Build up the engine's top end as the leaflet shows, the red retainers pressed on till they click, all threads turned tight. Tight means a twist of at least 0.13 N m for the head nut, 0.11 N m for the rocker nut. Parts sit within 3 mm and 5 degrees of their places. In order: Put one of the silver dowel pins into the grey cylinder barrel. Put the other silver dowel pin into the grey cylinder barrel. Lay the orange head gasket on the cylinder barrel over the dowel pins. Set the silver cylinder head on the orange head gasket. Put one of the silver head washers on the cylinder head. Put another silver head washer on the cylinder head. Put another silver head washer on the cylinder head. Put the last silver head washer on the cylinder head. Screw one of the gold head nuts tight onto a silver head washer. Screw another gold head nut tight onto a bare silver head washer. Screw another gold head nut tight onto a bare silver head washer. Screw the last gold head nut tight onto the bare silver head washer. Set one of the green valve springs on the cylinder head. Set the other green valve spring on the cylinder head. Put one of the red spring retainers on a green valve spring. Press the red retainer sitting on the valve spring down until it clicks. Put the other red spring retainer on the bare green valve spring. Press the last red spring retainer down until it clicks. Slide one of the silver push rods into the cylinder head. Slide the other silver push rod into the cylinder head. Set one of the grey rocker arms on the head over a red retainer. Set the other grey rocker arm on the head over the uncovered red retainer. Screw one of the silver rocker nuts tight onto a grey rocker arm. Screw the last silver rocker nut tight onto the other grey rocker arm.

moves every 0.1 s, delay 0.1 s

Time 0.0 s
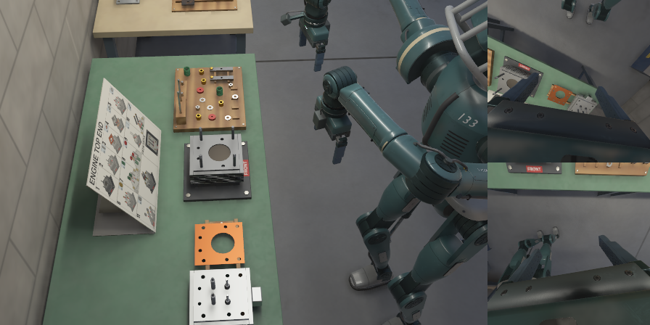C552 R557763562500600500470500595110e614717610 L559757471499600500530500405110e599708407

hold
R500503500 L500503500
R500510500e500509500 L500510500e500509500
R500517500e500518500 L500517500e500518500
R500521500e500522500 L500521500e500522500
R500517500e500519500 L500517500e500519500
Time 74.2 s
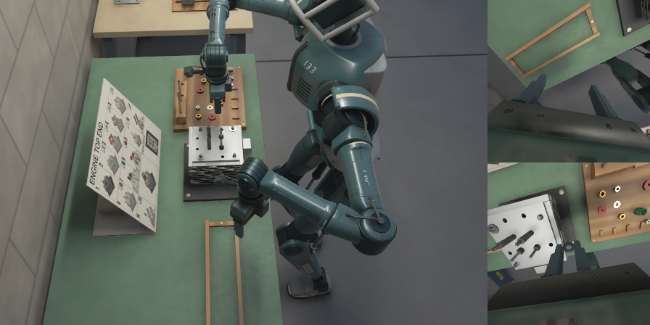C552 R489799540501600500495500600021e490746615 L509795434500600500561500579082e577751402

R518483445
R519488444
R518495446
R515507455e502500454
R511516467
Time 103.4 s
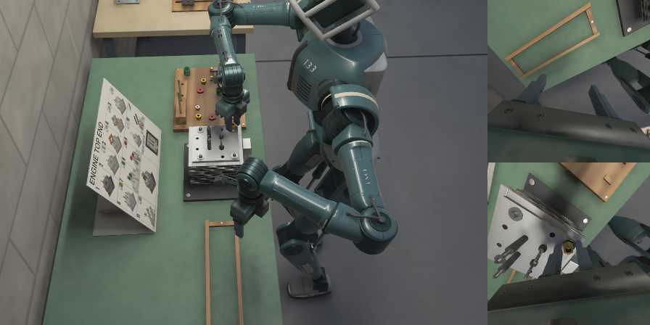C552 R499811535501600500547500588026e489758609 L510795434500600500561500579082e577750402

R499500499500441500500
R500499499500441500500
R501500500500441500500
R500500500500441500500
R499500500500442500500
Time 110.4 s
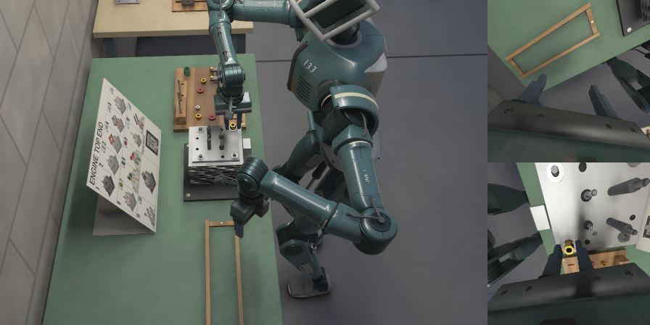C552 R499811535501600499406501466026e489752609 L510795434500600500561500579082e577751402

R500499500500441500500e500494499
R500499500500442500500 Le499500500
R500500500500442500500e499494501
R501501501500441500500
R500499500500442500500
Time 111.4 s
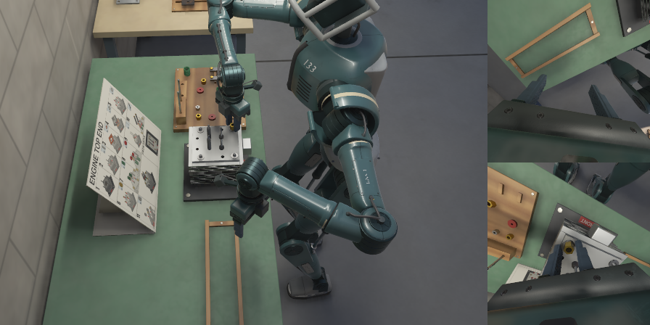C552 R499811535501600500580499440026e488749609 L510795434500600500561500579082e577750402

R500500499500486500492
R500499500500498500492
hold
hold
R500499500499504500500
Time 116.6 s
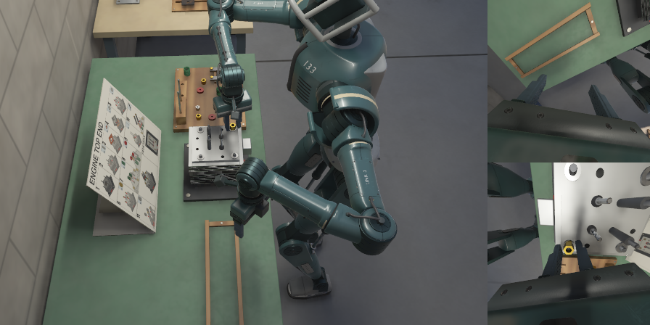C552 R499811535501600499414501448026e489752609 L510795434500600500561500579082e577750402

R500500500500444501500
R500500500500443500500
R500499500500448500492
R500500501500467500500e500496500
hold
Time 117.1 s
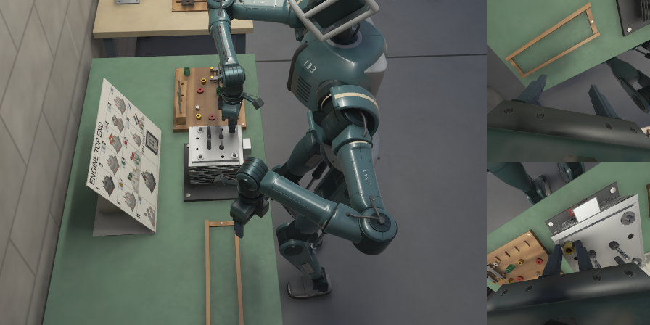C552 R499811535501600499495499400020e489750609 L510795434500600500561500579082e577751402

R499500500500498500492
hold
R500500500
R500500500500504500500
R500500500500523500493
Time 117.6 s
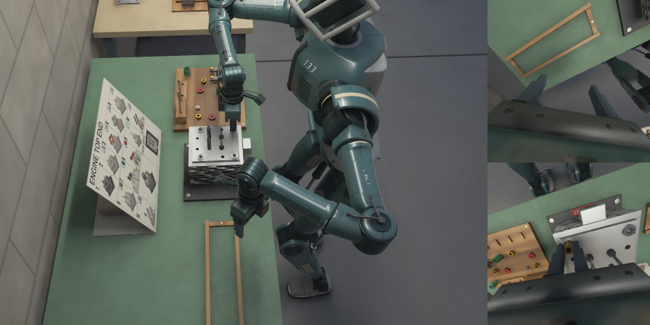C552 R499811535501600499500499400016e488750609 L510795434500600500561500579082e577751402

R500500500500543500500
R500500500500552500500e500501500
R500500500500553500500
R500500500500555500500
R500500500500554500500
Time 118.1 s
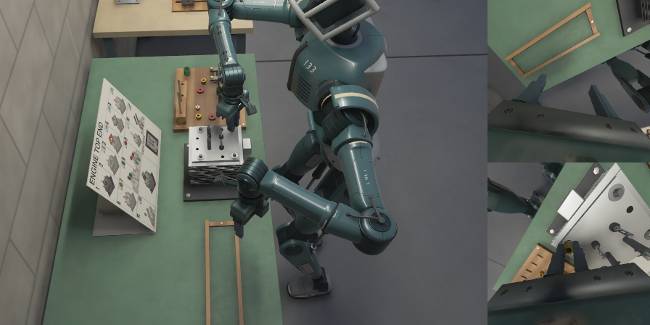C552 R499811534501600499427500432016e489752609 L510795434500600500561500579082e577751402

R500500500500554500500
R500500500500554500500e500501501
R500500501500555500500
R500500501500554500500
R500500501500554500500
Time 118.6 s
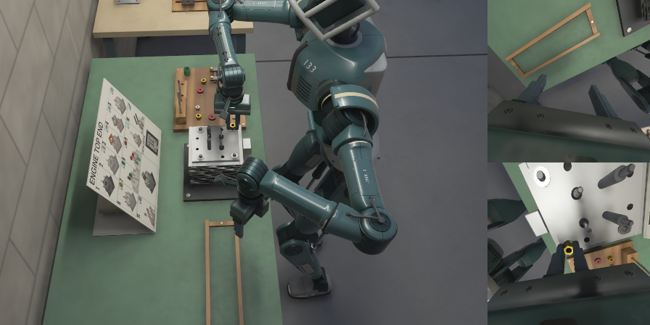C552 R499811534501600500403501525016e489754609 L509795434500600500561500579082e577750402

R500500501500554500500e500502502
R500500501500554500500
R500500501500554500500
R501500501500555500500
R501500501500554500500
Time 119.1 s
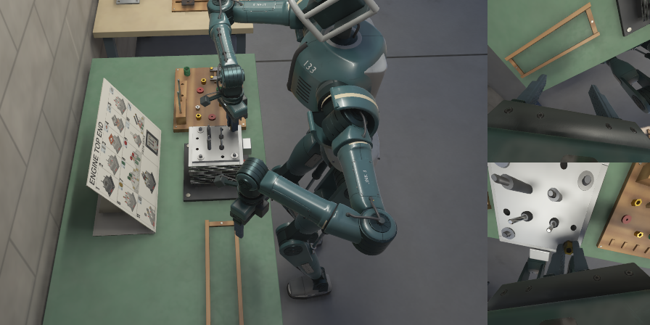C552 R498811535501600500469501595016e489756609 L510795434500600500561500579082e577751402

R501500501500554500500e501504500
R501500500500554500500
R501500500500554500500
R501500500500551500500e500503501
R501500500500532500500
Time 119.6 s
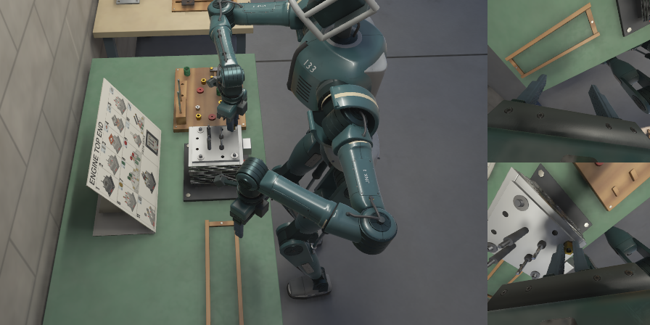C552 R498811535501600500563500578016e489759609 L509795434500600500561500579082e577751402

hold
hold
hold
R501500500500501500510
hold
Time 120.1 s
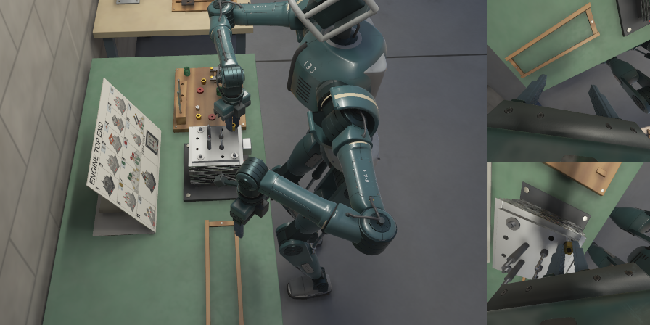C552 R498811535501600500576500565017e489758609 L509795434500600500561500579082e577751402

hold
hold
R499495500
R500485500
R498483507500494500500
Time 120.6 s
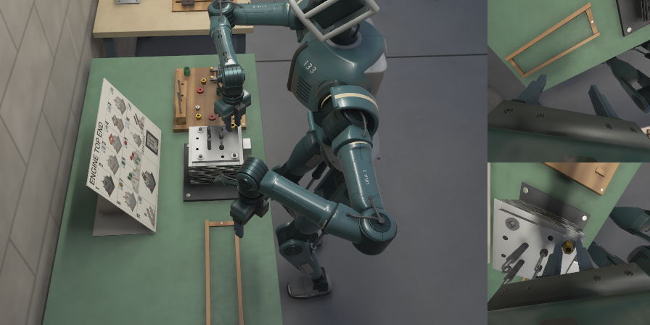C552 R499810535501600500577500564026e489757609 L510795434500600500561500579082e577751402

R496489520500484500500
R493498531500473500500
R492506536500462500500
R492512536500456500500
R493514535501454500500
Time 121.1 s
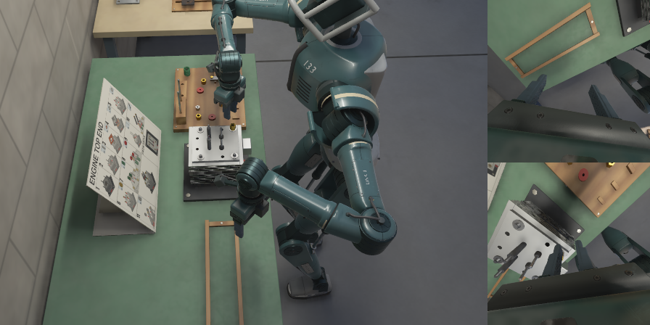C552 R496808548501600499540501592026e494756625 L510795434500600500561500579082e577751402

R493515535501453500500
R493516535501452500500e518498531
R492517534500454500500
R492518534500453500500
R493519534501453500500
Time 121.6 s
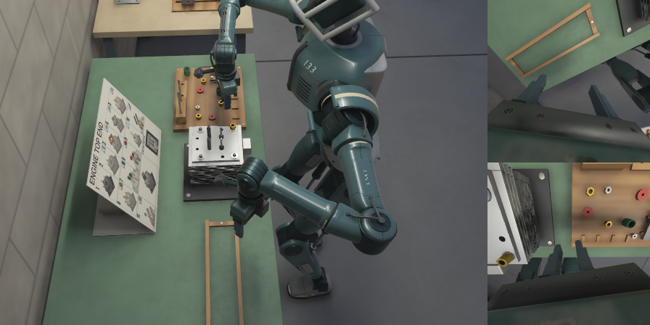C552 R492816567500600499457501590026e505756642 L510795434500600500561500579082e577751402

R493519533501453500500
R493519532501454500500
R494519531501455500500e519497519
R494519529500457500500e517495516
R494517525500462500500e514498512
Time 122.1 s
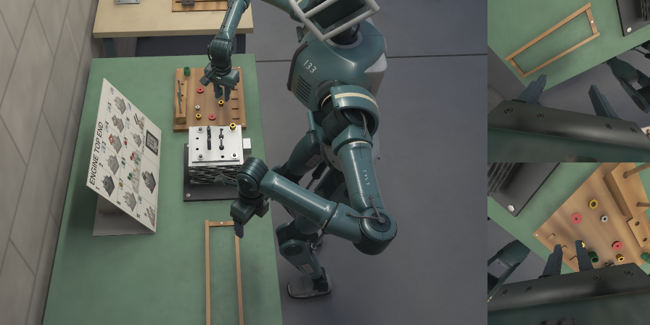C552 R489827584500600500404500527026e515756653 L510795434500600500561500579082e577751402

R496516519501474500500
R497515515501486500500
R498512509500495500500
R499506504
hold
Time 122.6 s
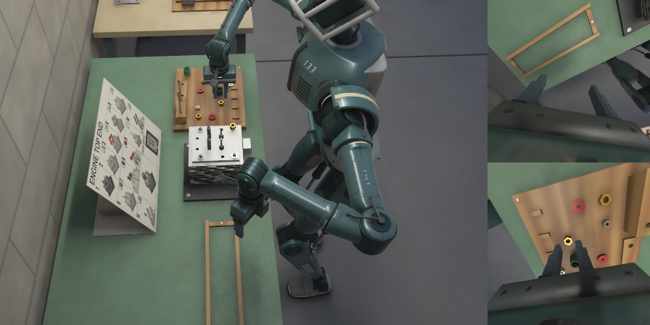C552 R487834592500600500400500495026e519757656 L510795434500600500561500579082e577751402

hold
hold
hold
R501506500
R502514500
R502518500499500500500
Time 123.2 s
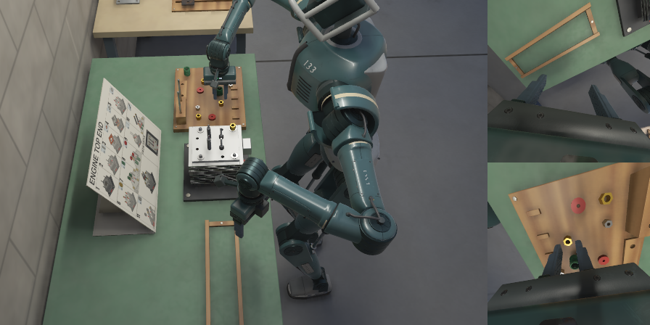C552 R487837592500600500400500495026e519758655 L510795434500600500561500579082e577751402

R501518500
R500514500
R500509500
R500505500
hold
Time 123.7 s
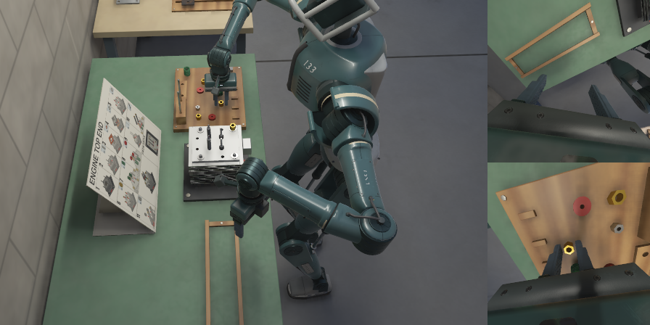C552 R487844592500600499400500495026e518761655 L510795434500600500561500579082e577751402

hold
R500500500500500500492
hold
R500500500500500500492
R500500500500500500492
hold
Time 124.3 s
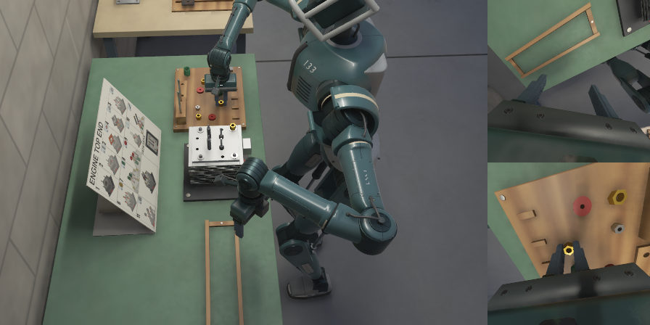C552 R487844592500600499400500495017e518761655 L510795434500600500561500579082e577751402

hold
hold
R500500500500500500493
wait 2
R500490499
R499480496500498500500
R498471488500489500500
R497465479500477500500
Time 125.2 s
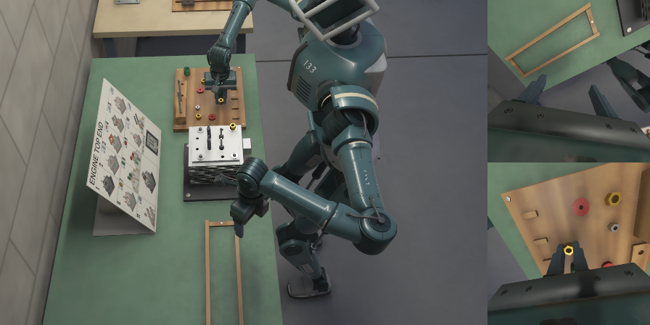C552 R487838591500600499400500492016e518759654 L510795434500600500561500579082e577751402

R495460468500468500500e478484484
R494458461501462500500e471482476
R494459456501459500500e468482469
R494462454500459499500
R493463452500459500500
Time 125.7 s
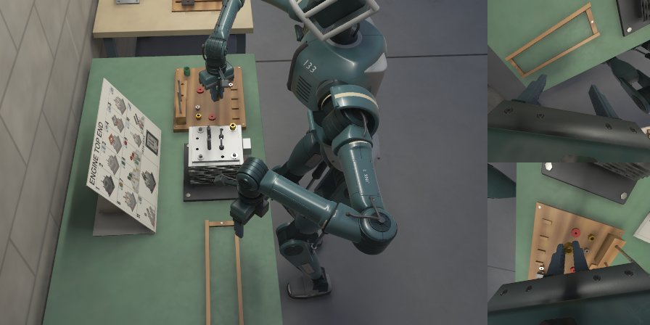C552 R484817572500600499426500433016e503750641 L510795434500600500561500579082e577750402

R493465452500460500500
R493467450500459500500
R492469448500459500500
R492472448499459500500e483485452
R492474446499459500500e486486448
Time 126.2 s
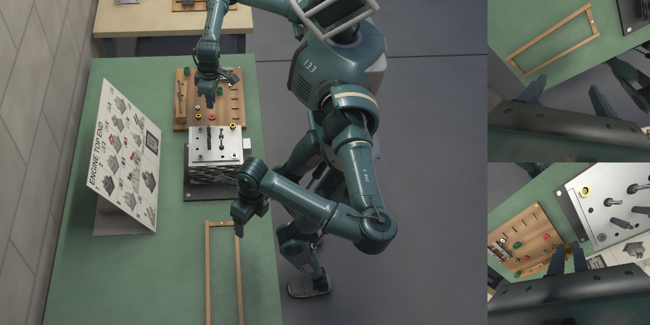C552 R480799545501600499493500400016e490742616 L510795434500600500561500579082e577751402

R492477444500459500500e490488446
R493484444500459500500
R492494444499459500500
R492504447499461501500
R494519461500467501500
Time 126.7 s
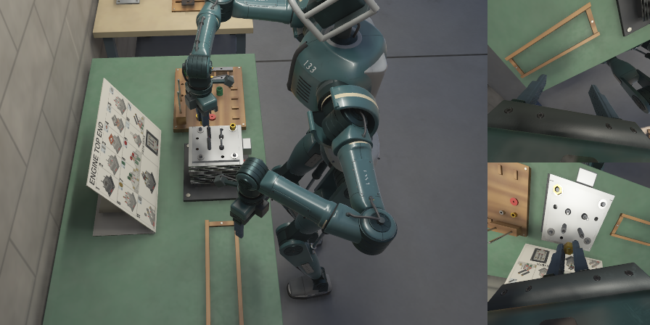C552 R476791515502600499563498423016e488740586 L510795434500600500561500579082e577751402

R496528475500472501500
R497528489499483500500
R498522496499493500500
R499512499
R500504500
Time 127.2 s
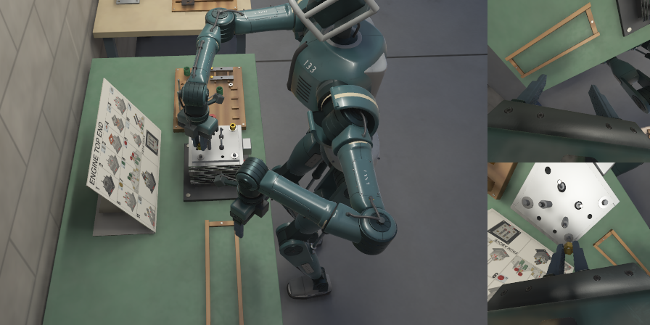C552 R474803505501600499586498449016e488747579 L509795434500600500561500579082e577751402

hold
hold
R500505501500497500500e499499500
R500510500500495500500
R499512500500495500500
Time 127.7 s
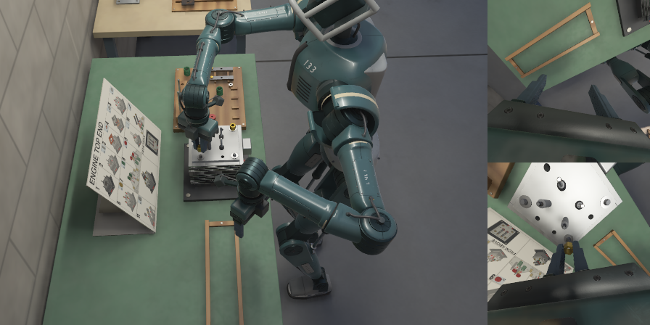C552 R474804506501600499587499451016e488747579 L510795434500600500561500579082e577751402

R499512500500496500500
R500509500
R500506500
R500505500
R500504500500504500500
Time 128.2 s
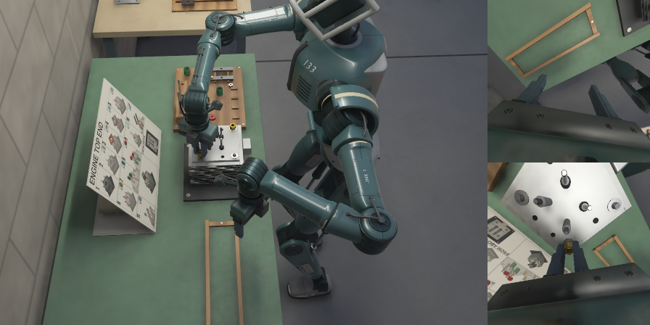C552 R474809505501600499589499455016e488750579 L510795434500600500561500579082e577751402

R500503500500524500500
R500500500500545500500e500500500
R500500500500556500500
R500500500500558500500e500499500
R500500500500559500500
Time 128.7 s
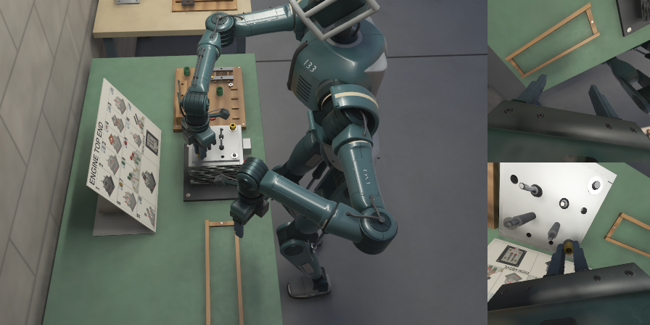C552 R474810505501600499542498409016e488750579 L510795434500600500561500579082e577750402

R500500500500558500500e500500500
R500500500500559500500 Le499504500
R500500500500558500500e500499500
R500500500500558500500 Le499502500
R500500500500558500500e500497500
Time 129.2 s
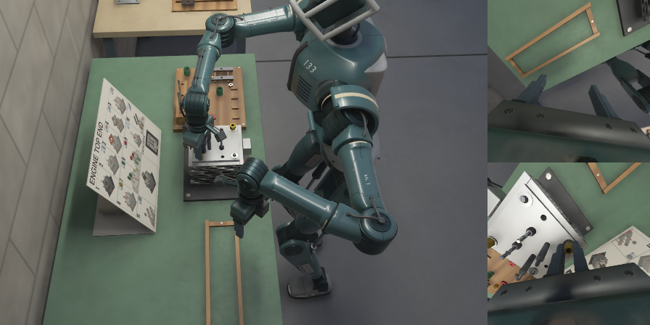C552 R474810505501600499441500420016e488750579 L509795434500600500561500579082e577750402

R500500500500559500500
R500500500500558500500
R500500501500558500500e500501500
R500500501500558500500
R500500501500558500500e500500501
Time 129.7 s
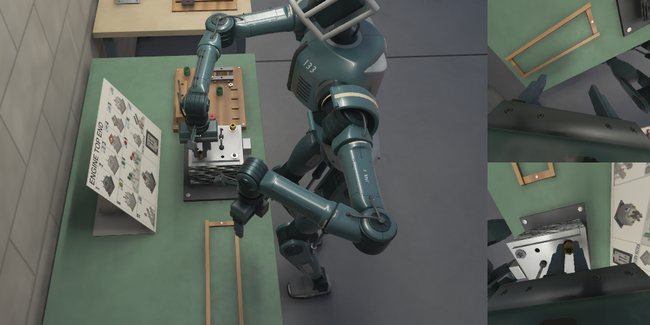C552 R474810505501600499401501515016e489751578 L509795434500600500561500579082e577750402

R500500501500558500500
R501500501500558500500e500500501
R501500501500558500500
R501500501500558500500e500500501
R501500501500559500500
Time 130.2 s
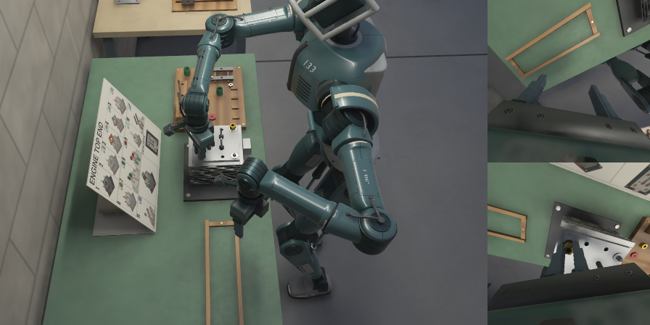C552 R473810505501600499466501594016e489751578 L509795434500600500561500579082e577750402

R501500500500559500500e500499500
R501500500500558500500
R501500500500558500500
R501500500500559500500e500499501
R501500500500558500500
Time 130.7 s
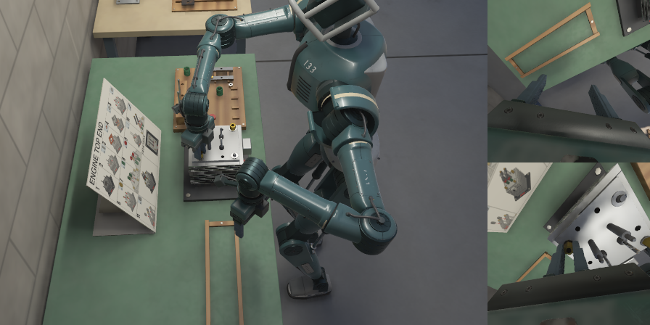C552 R474810505501600499567500574016e489751579 L510795434500600500561500579082e577751402

R501500500500554500500
R501500500500535500500
R501500500500513500500
hold
hold
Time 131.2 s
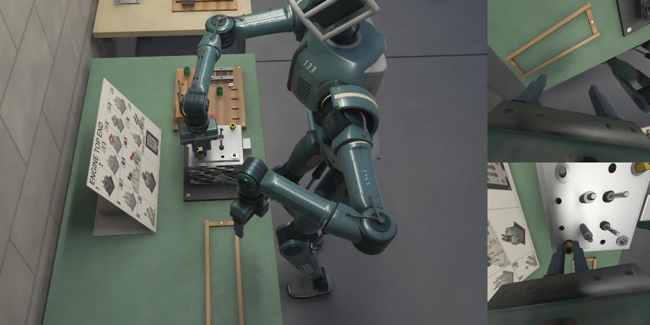C552 R474810505501600499598499520016e489752579 L509795434500600500561500579082e577751402

R501500500500500500510
hold
hold
hold
R499501500500496500500
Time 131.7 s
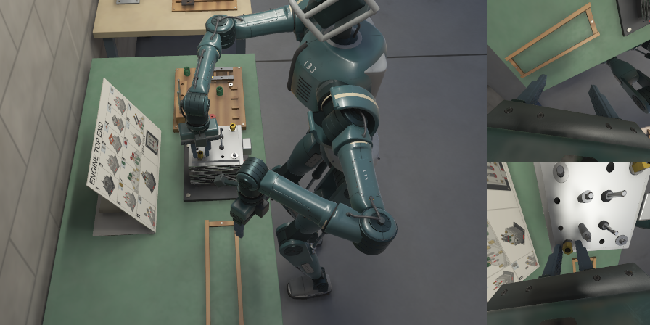C552 R474810505501600499598499520026e489752579 L510795434500600500561500579082e577751402

R499500500500476500500e500497500
R500500500500454500500
R500500500500443500500
R500500499500441500500e500498499
R499500499500440500500
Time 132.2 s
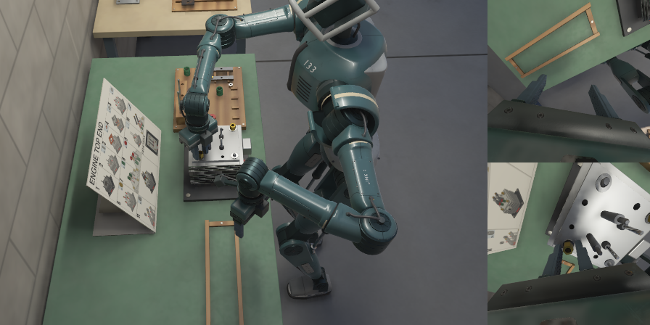C552 R474811505501600499555500583026e489751579 L510795434500600500561500579082e577751402

R500500500500442500500
R500500500500442500500
R500500500500442500500e500498501
R500500500500441500500
R500500500500440500500
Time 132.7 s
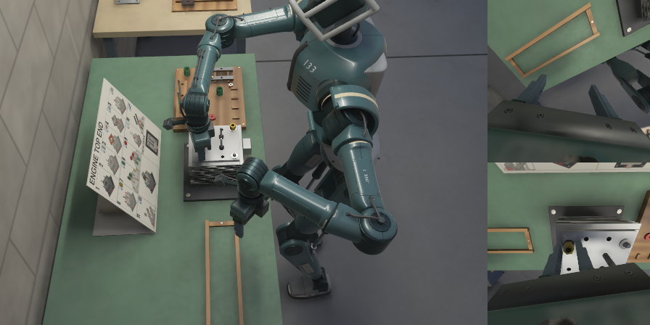C552 R474811505501600499452501588026e489751579 L510795434500600500561500579082e577751402

R500500500500441500500e500499500
R500500500500442500500
R500500500500441500500
R500500500501441500500e500497498
R500500500501442500500
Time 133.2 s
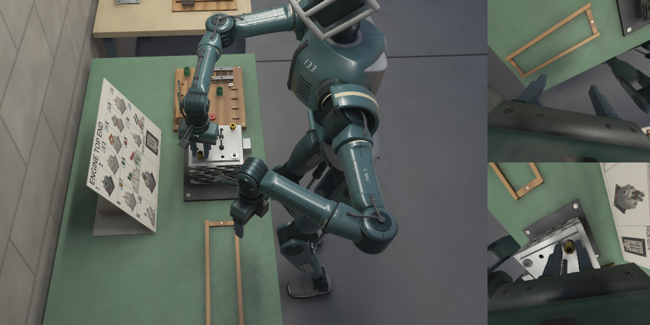C552 R474811505501600499400501498026e489750578 L510795434500600500561500579082e577750402

R501500500500441500500
R500500500500441500500
R500500500500441500500e500498500
R500500500500441500500
R500499500500442500500
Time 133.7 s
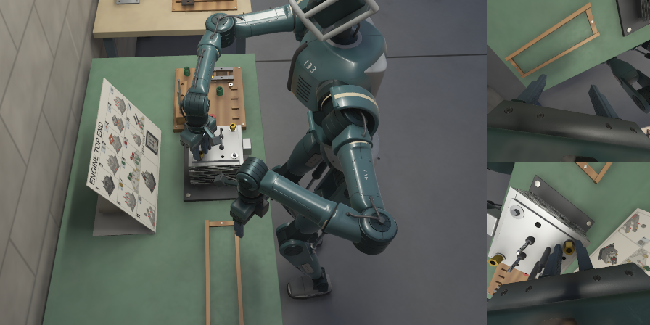C552 R474811505501600499455500410026e489750578 L510795434500600500561500579082e577751402

R500500501500441500500
R500500500500441500500e500499500
R500500500500441500500
R500500500500445500492
R500500500500465500500
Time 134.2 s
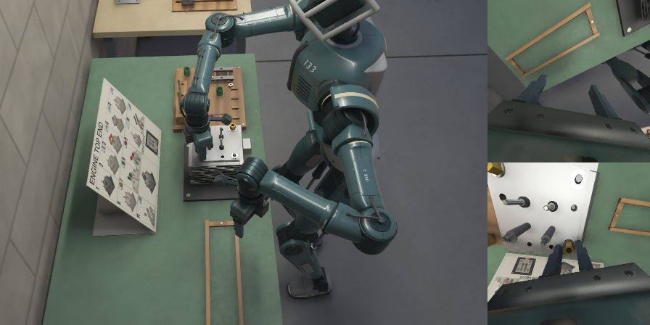C552 R474811505501600499558499418026e488750579 L510795434500600500561500579082e577750402

R500500500500488500500
R500500500500498500492
hold
hold
R500500500500504500500
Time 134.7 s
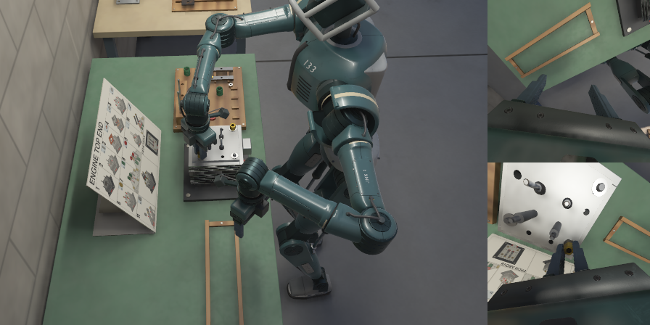C552 R474810505501600499566499425016e488751579 L510795434500600500561500579082e577750402

R500500500500524500493e500497501
R500500500500546500500
R500500500500557500500
R500500500500559500500e500499500
R500500500500559500500
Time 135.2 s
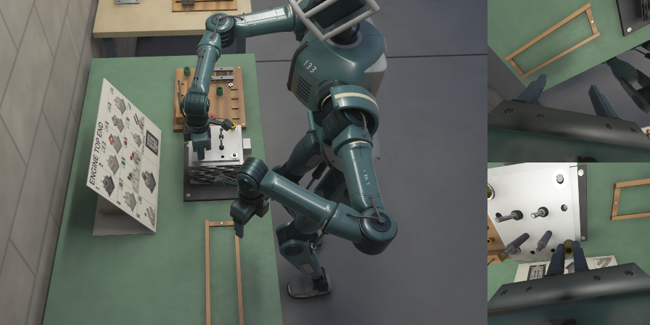C552 R474811505501600499494499400016e489750579 L510795434500600500561500579082e577751402

R500500500500559500500
R500500500500559500500e500499499
R500500500500559500500
R500500500500559500500
R500500500500558500500e500500499
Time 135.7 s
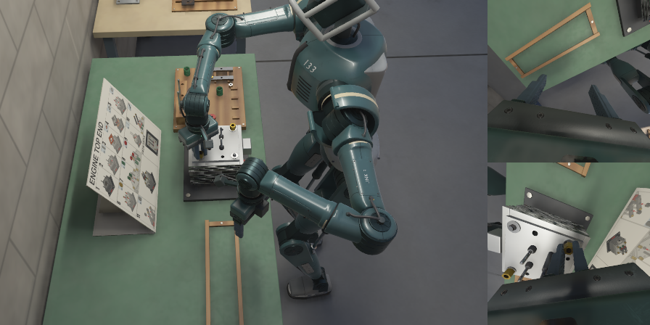C552 R474811505501600499409501460016e489751578 L509795434500600500561500579082e577751402

R500500501500558500500
R500500501500559500500
R500500501500559500500e500501501
R500500501500559500500
R501500501500559500500e500499501
